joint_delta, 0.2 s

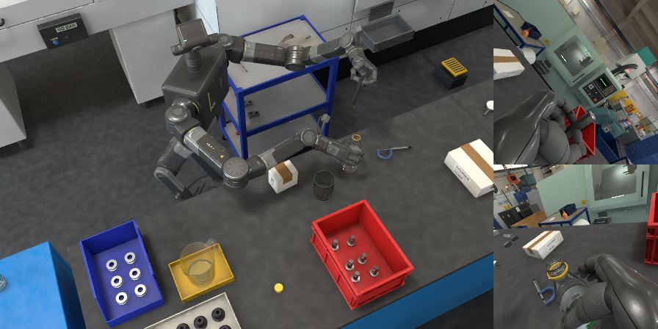R joints 84 29 -85 84 -144 47 -55, 674 -37 139, 41 70 -58, 86 -51 0, 84, tips 15 -3 125, 21 95 126, 4 97 125, -12 98 122, -27 97 106. L joints 76 18 -23 62 90 -63 54, 641 71 380, -12 -99 -6, -99 11 10, 2, tips 18 -34 106, 19 -57 107, 7 -45 63, -10 -43 56, -22 -42 51. Torso joints 383. Camera 752 -1236 1641, -24 53 -81, 93 36 -5

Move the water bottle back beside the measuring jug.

R495485499483491496504502t500497499i500500500m499500500r500498500l500502499 L501500500501500500501498t503480489i505521483m500500500r500500500l500500500
